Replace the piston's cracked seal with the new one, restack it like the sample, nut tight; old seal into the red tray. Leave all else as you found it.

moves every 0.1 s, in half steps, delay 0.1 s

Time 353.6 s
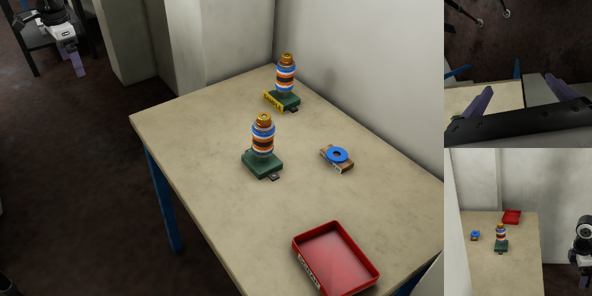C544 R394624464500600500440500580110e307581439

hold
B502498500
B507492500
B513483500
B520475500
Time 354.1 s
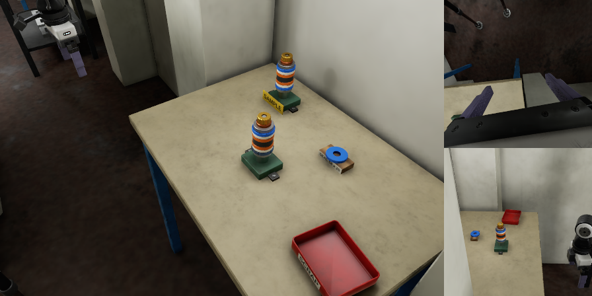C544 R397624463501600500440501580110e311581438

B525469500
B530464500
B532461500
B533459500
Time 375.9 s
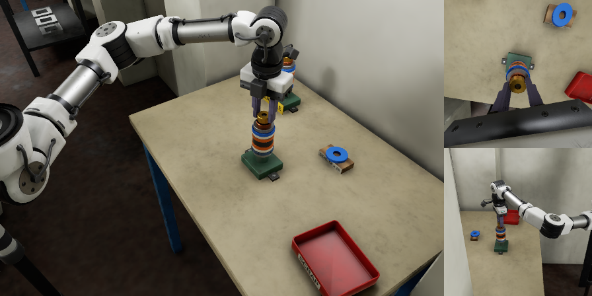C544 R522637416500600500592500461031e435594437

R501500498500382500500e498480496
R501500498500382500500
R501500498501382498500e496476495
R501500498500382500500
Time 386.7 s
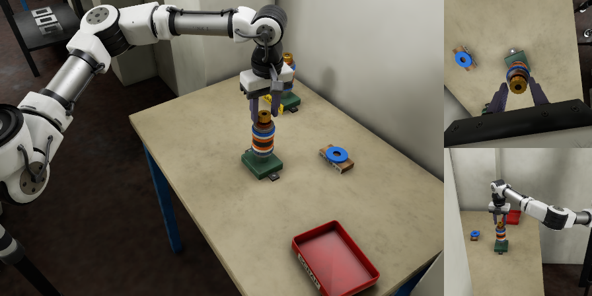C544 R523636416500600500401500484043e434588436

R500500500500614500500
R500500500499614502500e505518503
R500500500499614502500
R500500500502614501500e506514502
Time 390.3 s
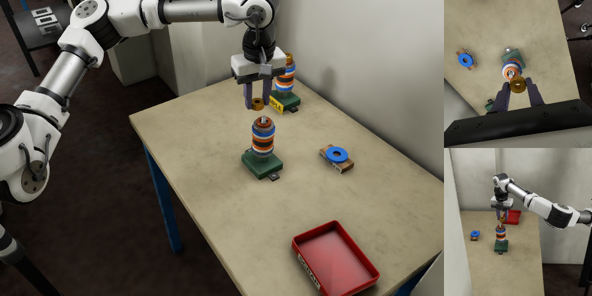C544 R516627417500600500401500490033e428583437

R453500506500614500500e463528521
R453500506500614500500e464526519
R453500506500614500500e465528518
R455500504501614503500e461512513
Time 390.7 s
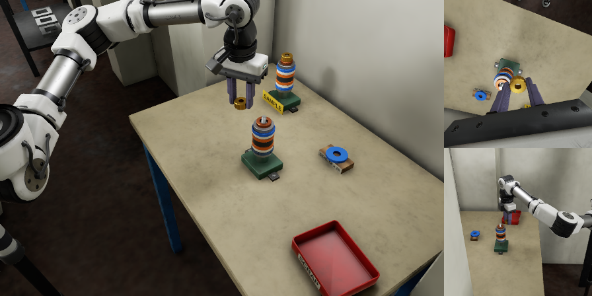C544 R506627418501600500424501565033e420589441

R455502504501612503500e459500509
R457504504499612502500e460500507
R460506503500614500500e458500506
R465510503500614500500e464512508
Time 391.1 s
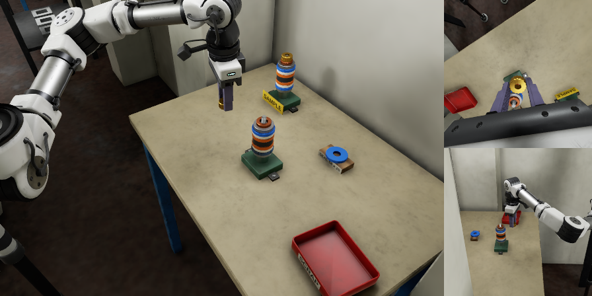C544 R497628419500600500494500600033e411589443

R466512504500614500500e468508506
R469518504499614502500e468510506
R472522503500614500500e471510505
R470538502500612500500e466512504
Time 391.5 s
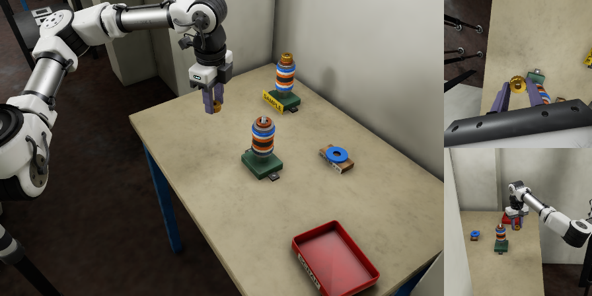C544 R491631420500600500568500573033e405592444

R467558503502612501500e464530508
R473578502500614500500e474556512
R484592502500614500500e484576514
R494602501500614500500e494576510
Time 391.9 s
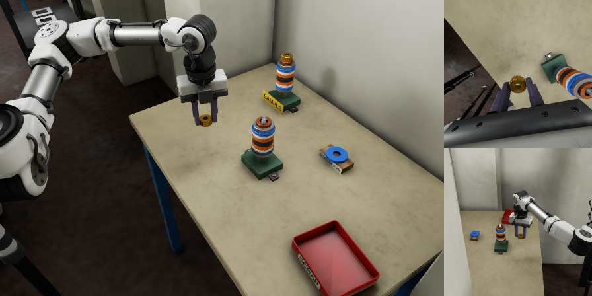C544 R485646420500600500600500502033e399602446

R498606499500614500500e496574507
R498606499500612500500e498568503
R500602500500608500500
R500582500500584500500
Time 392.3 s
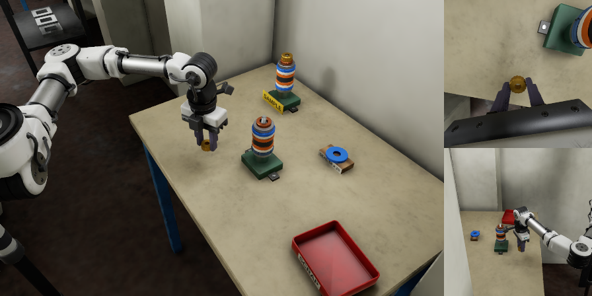C544 R485668420500600500572500430033e398616447

R500558500500558500500e498526499
R500538500500530500500
R500526500
R500512500
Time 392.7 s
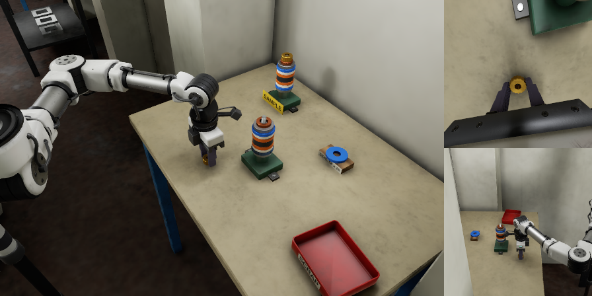C544 R485678420500600500550500414033e398621447

hold
hold
R500504500500500500523
hold
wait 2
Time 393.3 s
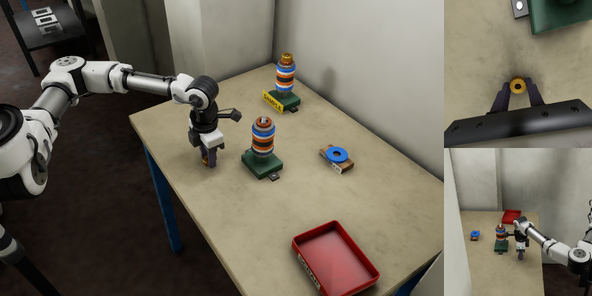C544 R485678420500600500550500414040e398621447

hold
hold
R500486500
R501464498
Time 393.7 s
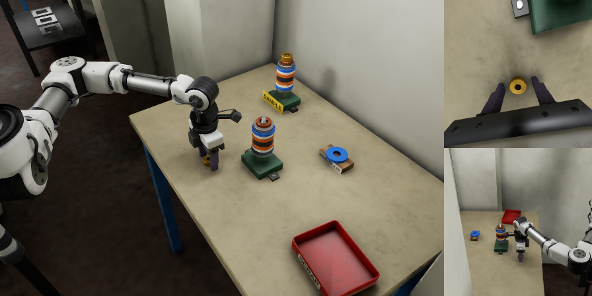C544 R485679420500600500550500414056e398621447

R508446495502500497500
R519438489506500490500
R529444485512500481526e506468502
R532458483516500475500
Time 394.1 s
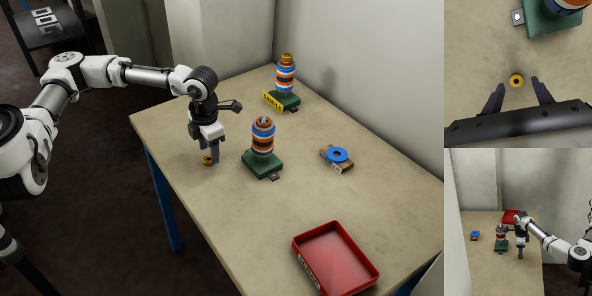C544 R488668419505600503550500414056e399616447

R536470481517500470500
R542476479518500469500
R546478477519500467500
R546478477519500467500
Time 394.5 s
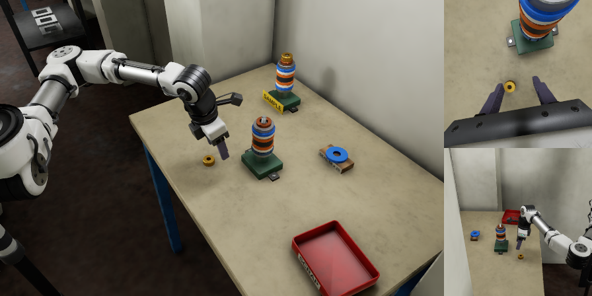C544 R496661415525596515550500414074e400614447

R545480479519500467500
R544482483519500467500
R551482490517500470500
R559484500514500478500
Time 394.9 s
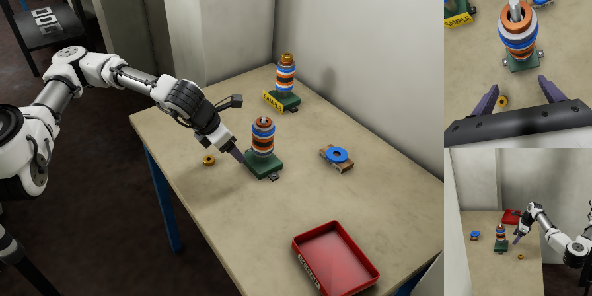C544 R505657411546584527551500414082e404615447

R561490508509500487500
R554496516
R537498517
hold
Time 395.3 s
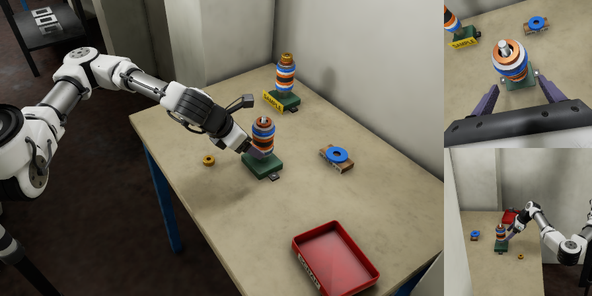C544 R517656413553579531551500414082e411615446

R503500502
hold
hold
R512502508500500500488
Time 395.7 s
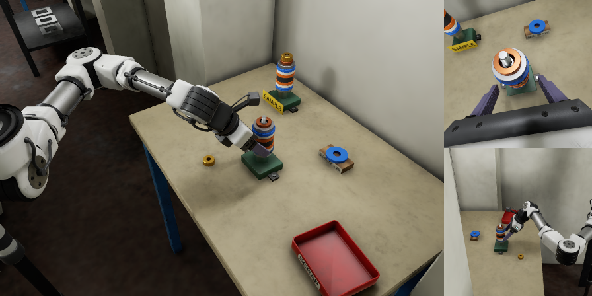C544 R518656413553579531551500414082e411615446

R524504515
R529506521e513498499
R526504519e510496499
R516502512
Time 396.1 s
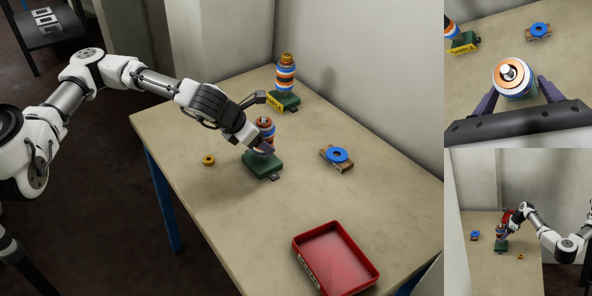C544 R523656417553579531551500414070e414615446

hold
hold
R500500500500500500460
R500500500500500500460
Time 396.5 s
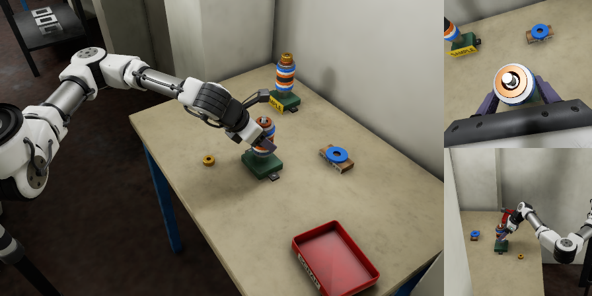C544 R524657417553579531551500414057e414615446

R500500500500500500460
R500500500500500500490
R500500500500500500490
R500500500500500500490
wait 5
R500482500
R500460500
R500426500
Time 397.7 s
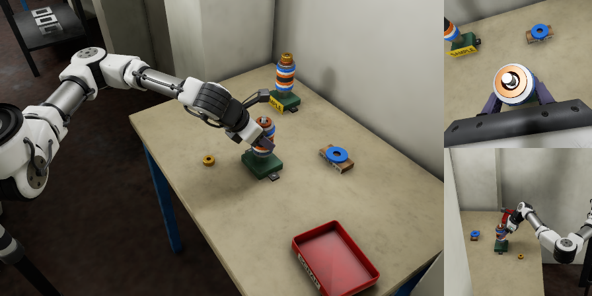C544 R524656417552580530551500414056e415614446

R500394500
R500380500
R499394502
R495420511
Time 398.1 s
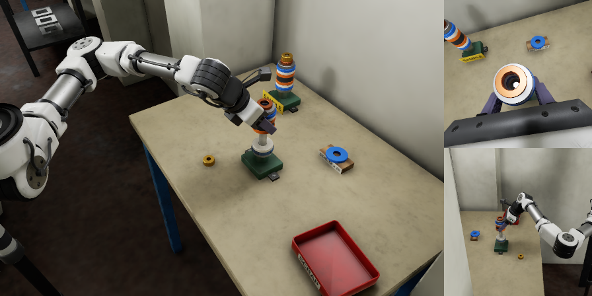C544 R524637417553579531551500414056e415605445

R487444520e478474500
R474488540e459498505
R464530556e442524508
R458558568e430544510
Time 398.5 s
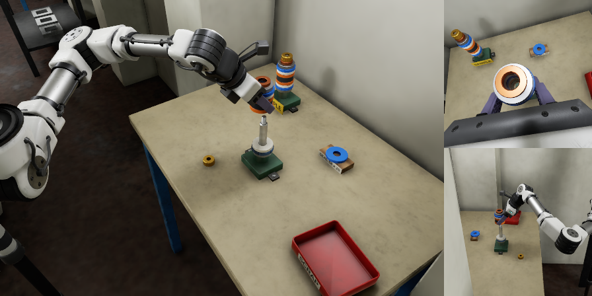C544 R520630423553579531551500414056e408604446

R455566571e425550506
R455568571e427554503
R457572567
R463580557
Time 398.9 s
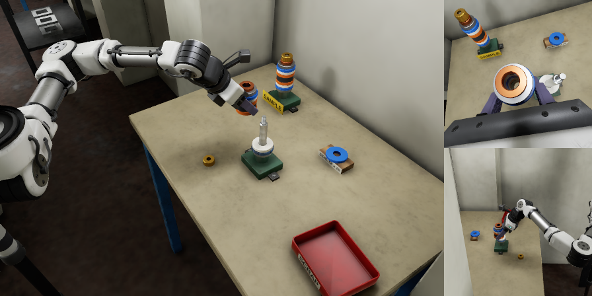C544 R512644438553579531550500414056e393615447

R470592547
R481598530
R489598514
R493584503
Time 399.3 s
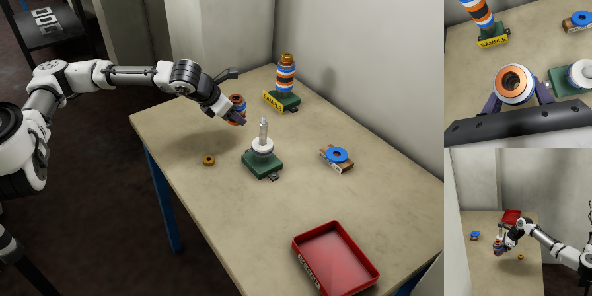C544 R506665447553579531551500414056e386627445

R497564501
R498540499
R498524499
R498508499
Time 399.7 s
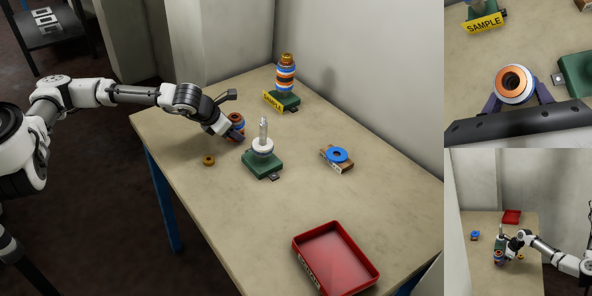C544 R506677447553579531551500414056e385633444

R498502499
hold
hold
R500498500
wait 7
R500500500500500500522
hold
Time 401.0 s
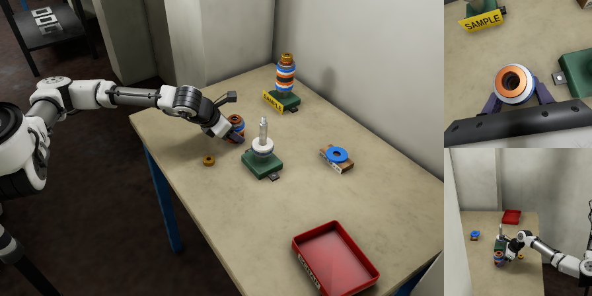C544 R506678447553579531551500414056e385633444

hold
hold
hold
hold
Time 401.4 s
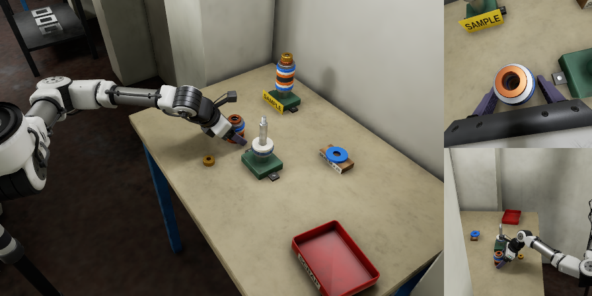C544 R506678447553579531551500414078e385633444

R497496498
R487484491
R472466484
R455444474
R451430466
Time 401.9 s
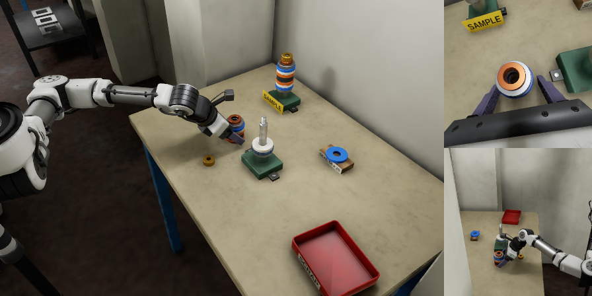C544 R502673445553579531551500414078e380630443

R466432452
R491444440
R524464425
R550476415
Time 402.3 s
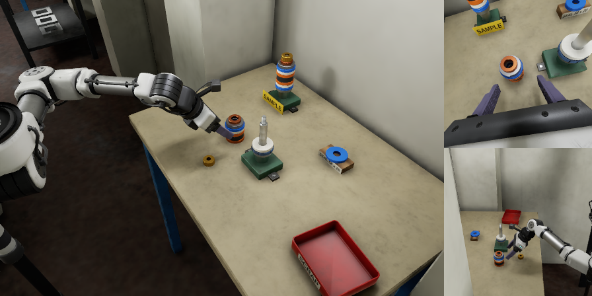C544 R497660434553579531551500414078e382624444

R562484411
R562486414
R563490436
R563496462
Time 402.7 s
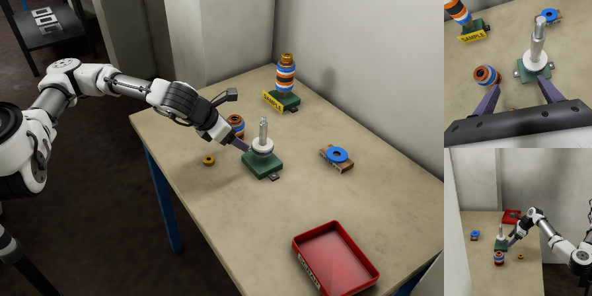C544 R509657417553579531551500414078e404621446

R556506493
R551512514
R544512524
R536508521
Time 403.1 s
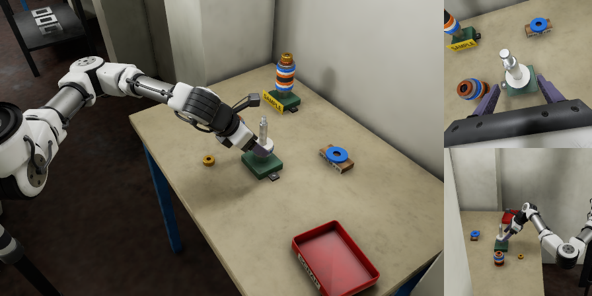C544 R520658416553579531551500414078e413622446

R520504513
hold
hold
R500500500501500498460
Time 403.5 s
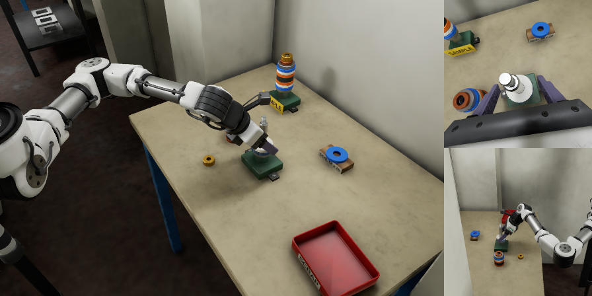C544 R524659418553579531551500414078e415622445

R500500500501500498460
R500500500500500500460
hold
hold
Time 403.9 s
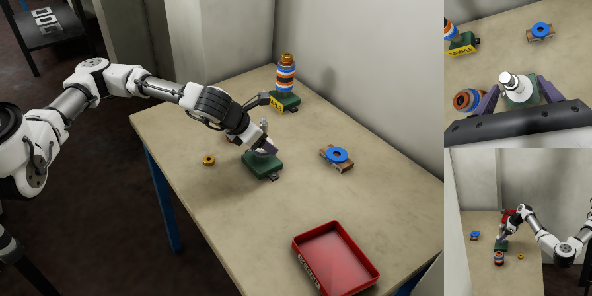C544 R524659418553579531551500414069e415622445

R500500500500500500460
R500500500500500500490
R500500500500500500490
R500500500500500500490
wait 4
R500482500
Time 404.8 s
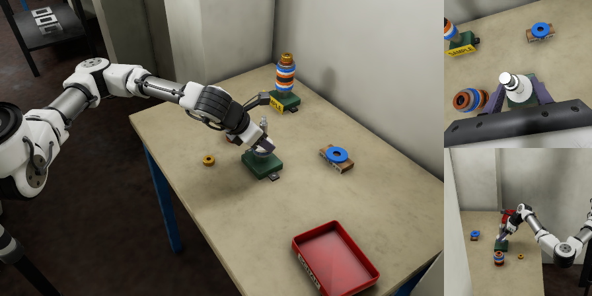C544 R524659418553579531551500414053e415622445

R500460500
R500432500
R499414502
R499400502
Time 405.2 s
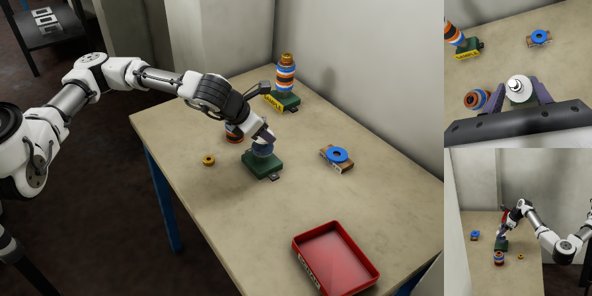C544 R524647418553579531550500414053e416616446

R500400500
R504414493e515446495
R511440483
R521486464
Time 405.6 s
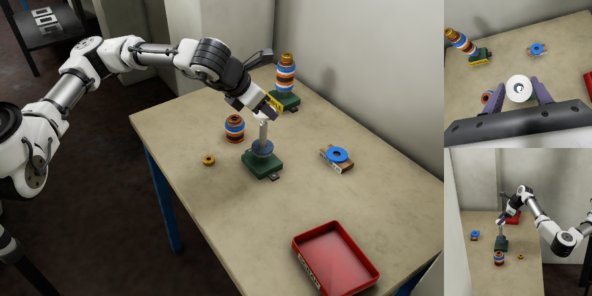C544 R525629416553579531550500414053e419606445

R533528445
R542556432
R546566425
R544572424
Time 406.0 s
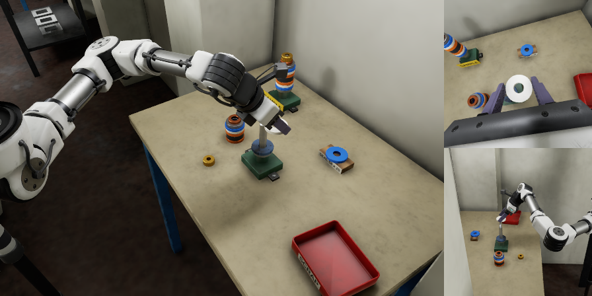C544 R532638403553579531551500414053e432608441

R543576425
R538584434
R530594446e547536475
R520604465
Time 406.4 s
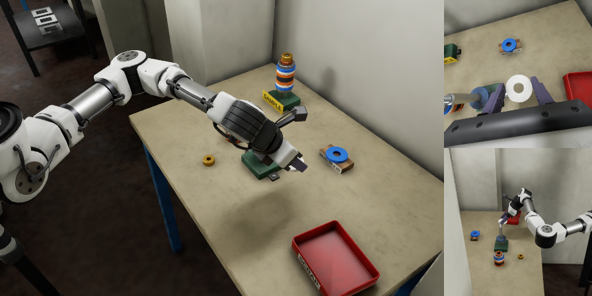C544 R540655390553579531551500414053e444615435

R510604480
R504592491
R500572496
R500548500
